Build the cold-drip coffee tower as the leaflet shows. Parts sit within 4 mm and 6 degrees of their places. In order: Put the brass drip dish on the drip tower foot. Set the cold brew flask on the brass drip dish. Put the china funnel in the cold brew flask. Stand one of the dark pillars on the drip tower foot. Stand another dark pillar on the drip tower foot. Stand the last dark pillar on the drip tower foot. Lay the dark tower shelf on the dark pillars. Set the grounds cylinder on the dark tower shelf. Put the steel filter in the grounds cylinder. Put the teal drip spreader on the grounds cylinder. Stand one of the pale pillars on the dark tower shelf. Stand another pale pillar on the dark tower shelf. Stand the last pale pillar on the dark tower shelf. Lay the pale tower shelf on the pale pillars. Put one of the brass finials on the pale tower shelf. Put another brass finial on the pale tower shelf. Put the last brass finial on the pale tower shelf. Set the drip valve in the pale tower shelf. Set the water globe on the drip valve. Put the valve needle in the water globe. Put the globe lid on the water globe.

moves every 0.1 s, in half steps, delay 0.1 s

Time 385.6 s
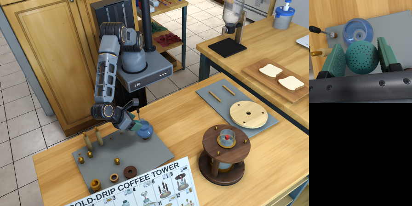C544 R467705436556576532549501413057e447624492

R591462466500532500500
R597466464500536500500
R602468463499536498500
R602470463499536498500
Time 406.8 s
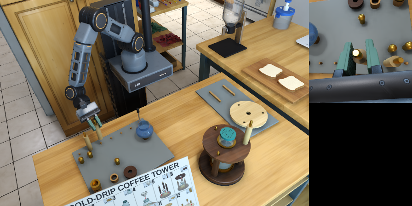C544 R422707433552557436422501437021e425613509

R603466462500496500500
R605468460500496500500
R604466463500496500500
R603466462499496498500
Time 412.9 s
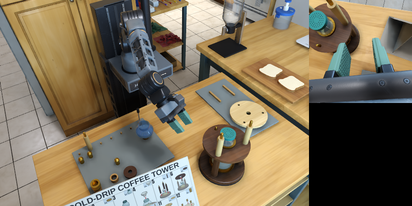C544 R513670396557568453437500422041e467616500

R395536530509496511500
R395536530508496509500
R393536531508496509500
R393534531508496509500
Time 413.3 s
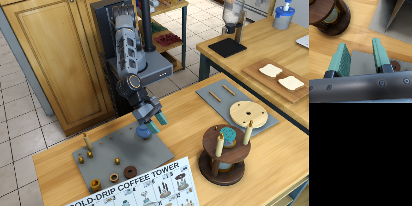C544 R491678403554573459439500421041e458612503

R393534531506496511500
R395534530506496511500
R395534530508498509500
R395536530508498509500
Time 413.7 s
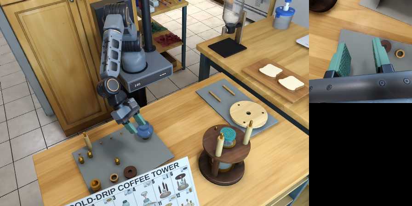C544 R469685409550578463442499419041e450610504

R396536531508496509500
R393534531507496512500
R395534530508496509500
R393534531508496509500
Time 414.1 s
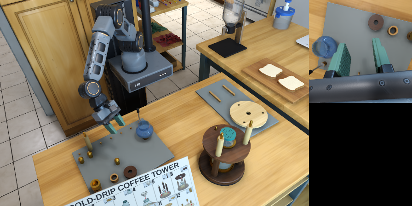C544 R450691415546583468443500418041e442611504

R396534531508496509500
R396532531506496511500
R396534531506496511500
R402532529506498508500
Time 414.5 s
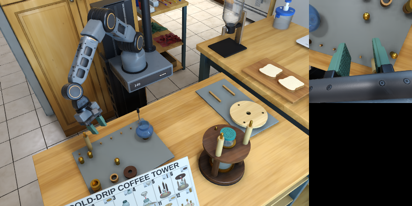C544 R428698422542587474446501416041e433615504

R423526522505498506500
R443518516505498506500
R471508509
hold
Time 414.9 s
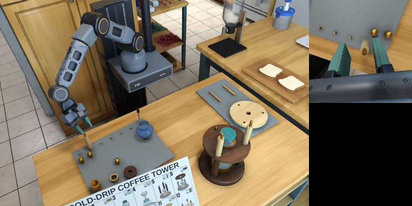C544 R409704427537590478448501415041e426619503

hold
hold
hold
R502524499
R502550499
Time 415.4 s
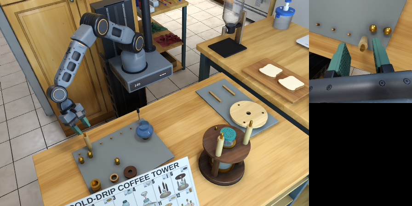C544 R407704428537591479448501415041e425619503

R502574499
R502578499
R502566499
R500546500
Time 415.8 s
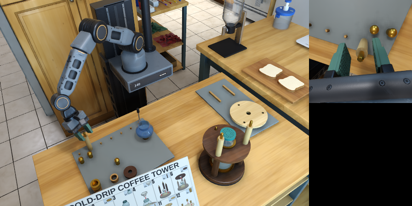C544 R408717428537591479448501415041e423625499

R500522500
hold
hold
R500500500500500500460
hold
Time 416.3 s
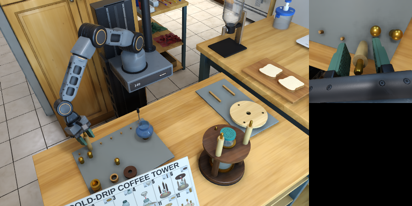C544 R408724427537591479448501415041e422628497

hold
hold
hold
hold
hold
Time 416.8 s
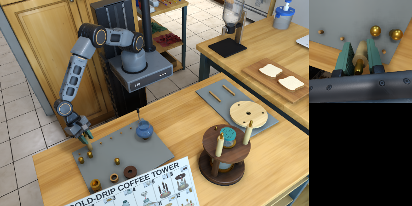C544 R408723427537591479448501415022e422628497

hold
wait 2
R500476500
R502450499
R512426498
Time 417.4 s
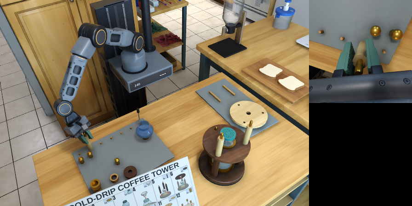C544 R408722427537591479448501415021e423627498

R527420498
R559434496500500500500
R589454494
R606468493
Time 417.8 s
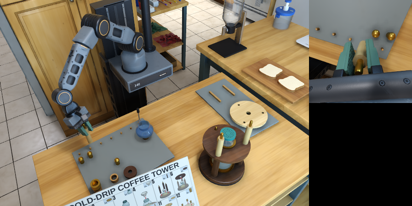C544 R411708427536591479448501415021e428618502

R610470492
R607470492
R607468492
R607468492
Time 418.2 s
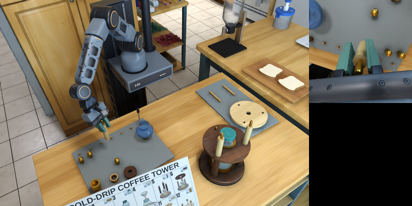C544 R433702426536591479448501415021e439612505

R609470493
R609470493
R609470493
R609468493
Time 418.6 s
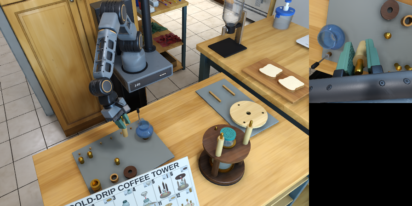C544 R458695424536591479448501415021e449608507

R607468492
R606470493
R606470493
R609470493
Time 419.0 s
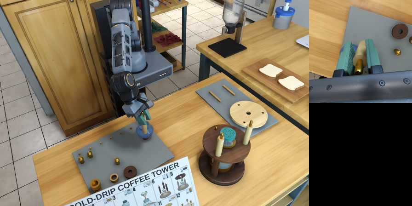C544 R480688422536591479448501415021e457607509

R609470493
R609470493
R607470492
R606470493
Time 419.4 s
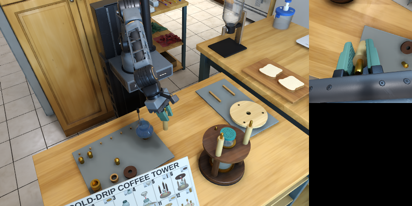C544 R503682421536591479448501415021e466608508

R607470495
R607468495
R606470493
R606472493
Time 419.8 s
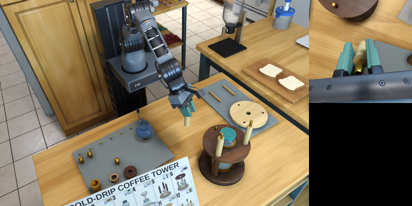C544 R522677420536591479448501415021e475612506

R606474493
R594486495
R577502496
R544520497
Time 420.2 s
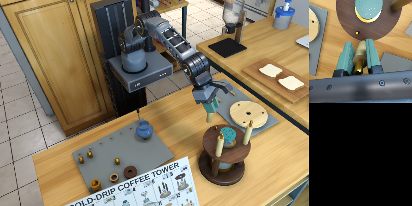C544 R546671418535591479448501415021e486622501

R519530498
R504522499
hold
R500500500498500501500
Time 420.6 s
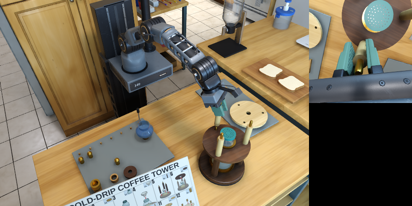C544 R553676418536591479448501415021e490627500

hold
hold
R498510501502500499500
R497520503
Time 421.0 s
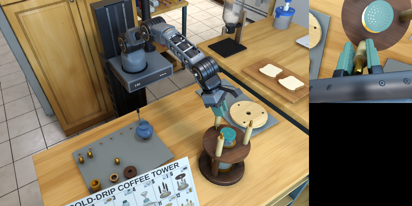C544 R553676418535591478448500415021e490627500

R497526500
R500522500
R500524500
R500522500
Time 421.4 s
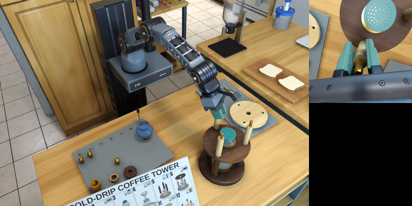C544 R552680418536591479448501415021e490627499

hold
hold
hold
R500500500500500500514
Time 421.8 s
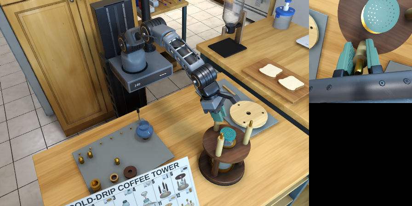C544 R552683418536591479448501415021e490628499

hold
hold
hold
hold
hold
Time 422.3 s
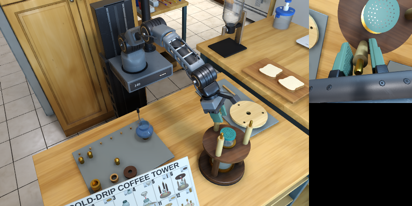C544 R552683418536591479448501415034e490628499

hold
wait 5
R500476500
R500450500
R500420500
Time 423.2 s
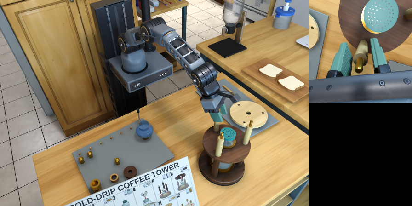C544 R552680418536591479448501415035e490627499

R501408502500500500540
R505408506500498500540
R513424515500498497540
R530460533499494496540
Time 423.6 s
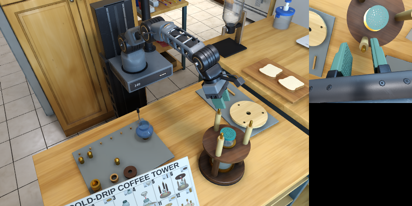C544 R553662418536591479448501414035e490627500

R545494551498492494540
R558524567496488493540
R563540573497488490538
R565546576497488490500
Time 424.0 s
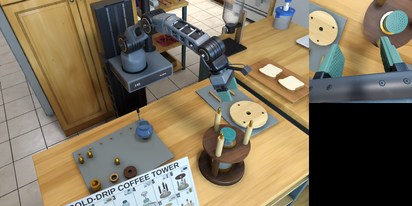C544 R561661428541589480453502412065e491621506

R565546576497488490500
R565546579497486490500
R565548579497486490500
R564546577497488490500
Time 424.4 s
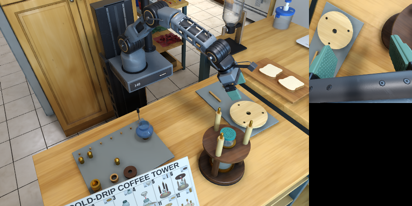C544 R576672445550585482462502407094e493616514

R565546579497488490500
R564546577497486490500
R562546576497486490500
R562548576497488490500
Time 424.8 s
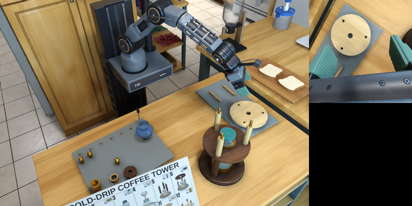C544 R589682461557580485471502404094e498615519

R562548576497488490500
R559554571498488491500
R551558562498488491500
R542568551498488491500
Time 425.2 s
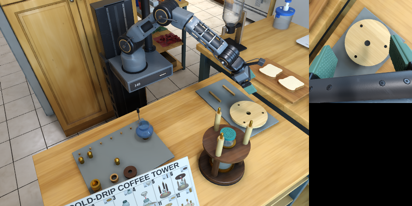C544 R601691475563577487478502402094e504618523

R532574539496490493500
R523584528496492493500
R515584519499492493500
R508572509501494494500
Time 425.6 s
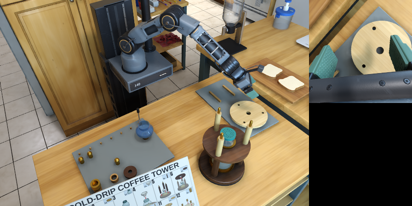C544 R608709484568572491486501401094e511626523

R504550502
R500526500499498498500
R500508500
hold
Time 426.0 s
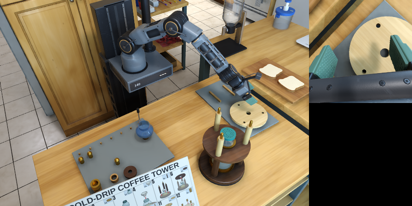C544 R609718485570571493489501401094e515632522

R500500500
R500504500
R500520500
R500540500
R500556500
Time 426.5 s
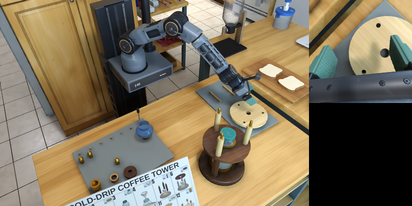C544 R609719485570571493489501401094e515633521

R501560502
R498552501
R498538501
R500518500
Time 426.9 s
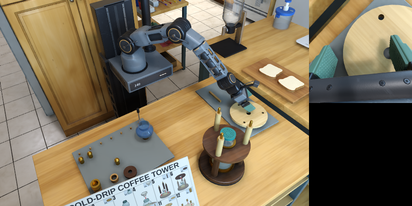C544 R609730485570571493489501401094e518641520

hold
hold
R500498500500500500460
R499498498500500500460
R500500500500500500460
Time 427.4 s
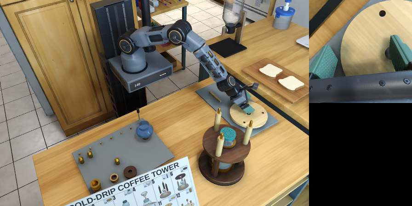C544 R609733485570571493489501401094e519642519

R500500500
R500500500500500500460
R500500500500500500460
R500500500500500500490
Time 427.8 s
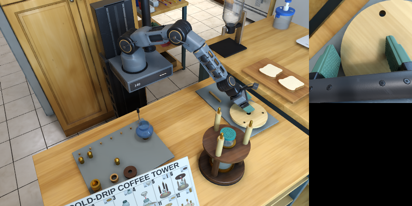C544 R609733485570571493489501401081e519642519

R500500500500500500490
R500500500500500500490
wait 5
R500486500
R500474500
R500466500
R499474498500500500460
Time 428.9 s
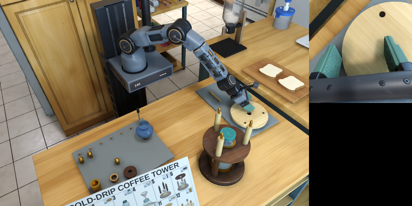C544 R609731485570571492489501401071e518640520

R499484498500500500460
R500494500502500499460
R500498500500500500460
R500500500500500500460
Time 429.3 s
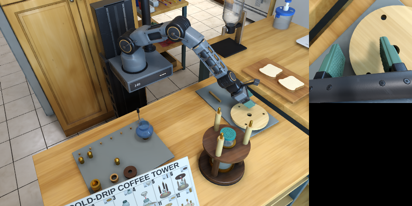C544 R609727485570571493489501401059e517638520

R500500500500500500460
R500500500500500500460
hold
hold
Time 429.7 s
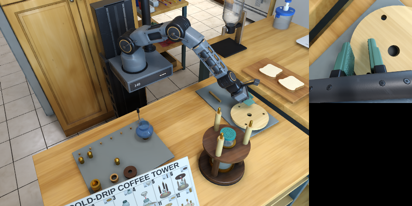C544 R609727485570571493489501401023e517638520

hold
hold
R502500496500504500540
R503498495500506500540
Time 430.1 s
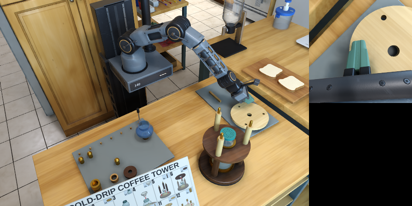C544 R609727485570571492489501401000e517638520

R505498493500508500540
R505498491500508500540
R505498491500510500540
R505498491500510500540
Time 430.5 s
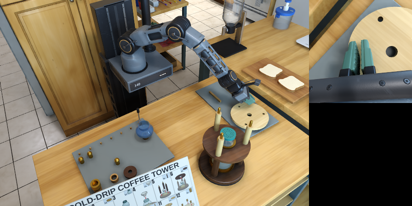C544 R610727483570571489484501401012e518638521

R504498492500508500540
R504498492500508500540
R503498495500506500540
R502498499500502500540
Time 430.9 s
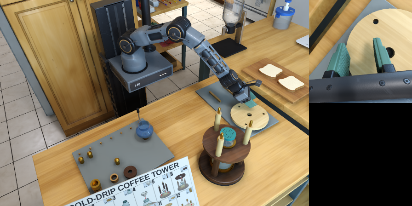C544 R611726482569571485477501403048e518639521

R500500500500500500537
hold
hold
hold
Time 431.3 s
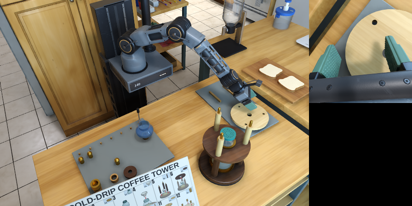C544 R611726481569571484476501403079e518639521

hold
hold
hold
R497516500
R497532500
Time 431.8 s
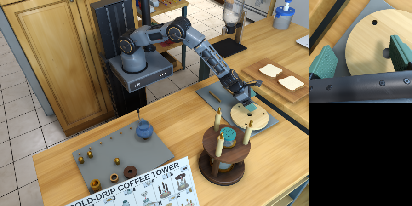C544 R611726481569571484476501403094e518639521

R497538500
R500530500
R500518500
hold
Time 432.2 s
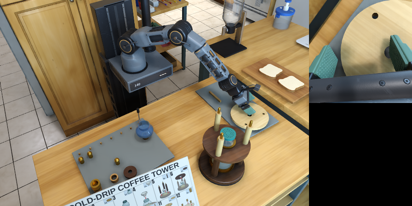C544 R611733481569571484476501403094e520643520

hold
R498500501500500500460
R500500500500500500460
R500500500500500500460
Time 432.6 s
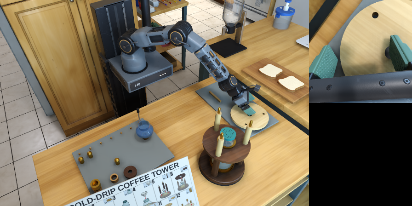C544 R611734481569571484476501403094e520644520

hold
hold
hold
hold
R500498500500500500460
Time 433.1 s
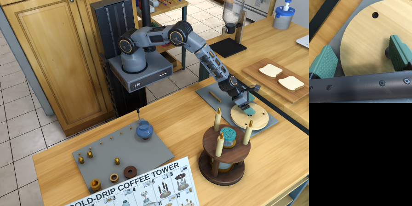C544 R611734481569571484476501403088e520644520

R500498500500500500460
R500500500500500500490
R500502500500500500490
R500502500500500500490
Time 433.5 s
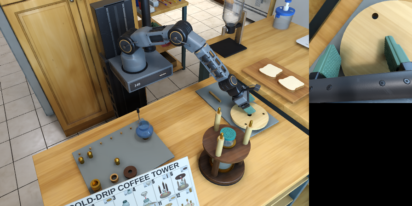C544 R611733481569571483476500403078e520644520

hold
hold
R500500500503500500500
hold
